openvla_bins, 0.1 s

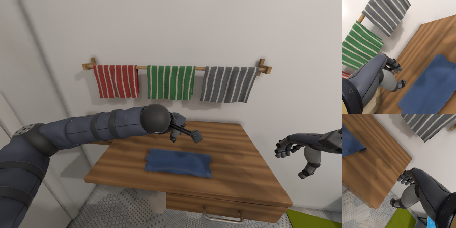R 374 154 396, 0 88 47, -9 -47 88, 60, tips 15 9 124, 21 84 125, 4 84 126, -12 85 121, -28 87 109. L 23 86 505, -1 69 72, -47 63 -62, 28, tips 15 -25 124, 21 -68 125, 4 -68 125, -13 -69 121, -28 -71 109. Base. Head 5 28. Camera 1223, 0 -88 -47

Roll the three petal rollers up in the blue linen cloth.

128 128 128 128 128 128 158 128 128 128 128 128 128 128 128 128 128 128 128 128 128 128 126 134 124 115 118 119 75 128 128 128 128 128 128 128 128 128 128 128 128 128 128 128 128 128 128 128 128
